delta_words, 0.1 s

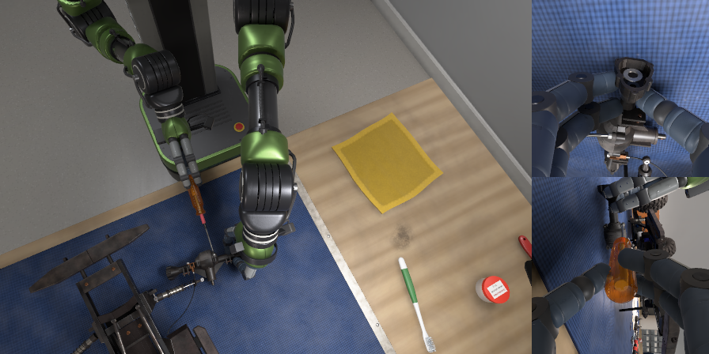R -113 665 243, 34 15 -93, 5 -99 -15, 8, tips 0 -15 145, 12 7 145, -12 14 145. L -20 694 104, -32 95 1, 31 12 -94, 10, tips 0 20 144, 12 -9 145, -12 -4 145. Camera 722, 6 93 36, 100 -6 0

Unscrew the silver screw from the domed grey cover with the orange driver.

R right 1 down 1 near 1 tipaway 0 close 8t500524488i500484492m500475487 L down 1 away 1 tipaway 0 close 10t500467482i500534475m500523486
